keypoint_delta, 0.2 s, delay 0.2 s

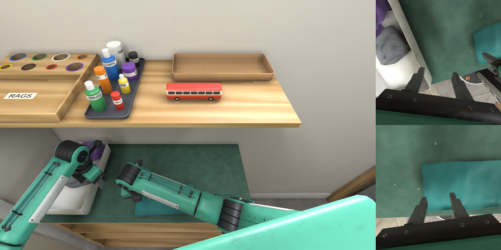R -196 797 283, 3 100 0, 99 -3 16, 49. L -371 702 316, -1 100 -1, 87 0 -50, 59. Base. Camera 1690, 0 75 66, 100 0 0

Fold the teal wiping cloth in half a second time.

R479535501502501510504500490 L500500500
